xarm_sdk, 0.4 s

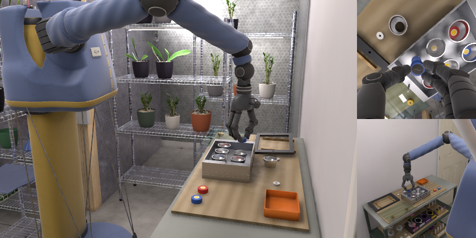R 836 -160 126, 1 0 -100, -73 -68 0, 24, tips 0 -24 176, 15 23 177, -15 22 178. Base. Camera 871 -1510 551, -21 94 -26, 98 22 -1
arm.set_servo_cartesian([836.0, -160.0, 126.0, -179.9, -0.4, -47.3])
arm.set_gripper_position(134)
arm.move_thumb(0.0, -23.7, 175.7)
arm.move_index(15.2, 23.3, 177.5)
arm.move_middle(-15.2, 22.4, 177.6)
base.move(0.0, 0.0, 0.0)

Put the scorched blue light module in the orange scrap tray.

arm.set_servo_cartesian([861.1, -221.5, 144.7, -180.2, -0.1, -41.0])
arm.set_gripper_position(51)
arm.move_thumb(0.0, -17.2, 173.3)
arm.move_index(15.2, 18.3, 176.5)
arm.move_middle(-15.2, 17.8, 176.4)
base.move(0.0, -0.1, 0.0)
